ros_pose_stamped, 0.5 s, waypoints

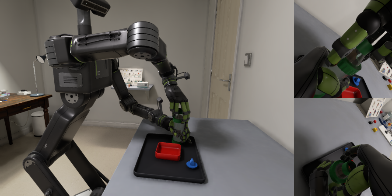R 478 -101 121, 0 0 -100, 47 -88 0, 69, tips 15 5 125, 24 89 125, 6 89 126, -10 40 66, -21 39 60. L 490 -148 62, 10 -98 -15, -99 -10 0, 1, tips 14 -31 121, 20 -47 123, 4 -46 121, -12 -48 122, -28 -85 110. Base. Camera 435 -788 345, -13 97 -20, 99 14 0
right_pose: {position: {x: 0.4781, y: -0.1007, z: 0.1210}, orientation: {x: 0.970, y: 0.242, z: -0.001, w: 0.002}}
right_gripper: {position: 0.0687}
right_thumb: {thumb_x: 0.0149, thumb_y: 0.0051, thumb_z: 0.1245}
right_index: {index_x: 0.0240, index_y: 0.0888, index_z: 0.1255}
right_middle: {middle_x: 0.0062, middle_y: 0.0889, middle_z: 0.1255}
right_ring: {ring_x: -0.0097, ring_y: 0.0403, ring_z: 0.0660}
right_little: {little_x: -0.0210, little_y: 0.0387, little_z: 0.0599}
left_pose: {position: {x: 0.4898, y: -0.1484, z: 0.0618}, orientation: {x: 0.564, y: -0.508, z: 0.484, w: 0.436}}
left_gripper: {position: 0.0011}
left_thumb: {thumb_x: 0.0138, thumb_y: -0.0306, thumb_z: 0.1212}
left_index: {index_x: 0.0196, index_y: -0.0473, index_z: 0.1226}
left_middle: {middle_x: 0.0044, middle_y: -0.0461, middle_z: 0.1213}
left_ring: {ring_x: -0.0120, ring_y: -0.0480, ring_z: 0.1219}
left_little: {little_x: -0.0275, little_y: -0.0846, little_z: 0.1096}
base: {forward: 0.0000, left: 0.0000, turn_left: 0.000}

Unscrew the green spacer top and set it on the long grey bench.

right_pose: {position: {x: 0.4797, y: -0.1022, z: 0.1198}, orientation: {x: 0.971, y: 0.240, z: -0.001, w: 0.002}}
right_gripper: {position: 0.0597}
right_thumb: {thumb_x: 0.0149, thumb_y: 0.0087, thumb_z: 0.1245}
right_index: {index_x: 0.0240, index_y: 0.0838, index_z: 0.1255}
right_middle: {middle_x: 0.0061, middle_y: 0.0834, middle_z: 0.1255}
right_ring: {ring_x: -0.0098, ring_y: 0.0404, ring_z: 0.0658}
right_little: {little_x: -0.0211, little_y: 0.0391, little_z: 0.0597}
left_pose: {position: {x: 0.4896, y: -0.1488, z: 0.0608}, orientation: {x: 0.564, y: -0.507, z: 0.484, w: 0.436}}
left_gripper: {position: 0.0000}
left_thumb: {thumb_x: 0.0135, thumb_y: -0.0382, thumb_z: 0.1200}
left_index: {index_x: 0.0196, index_y: -0.0351, index_z: 0.1171}
left_middle: {middle_x: 0.0044, middle_y: -0.0465, middle_z: 0.1214}
left_ring: {ring_x: -0.0120, ring_y: -0.0481, ring_z: 0.1220}
left_little: {little_x: -0.0275, little_y: -0.0852, little_z: 0.1095}
base: {forward: -0.0001, left: -0.0001, turn_left: 0.000}
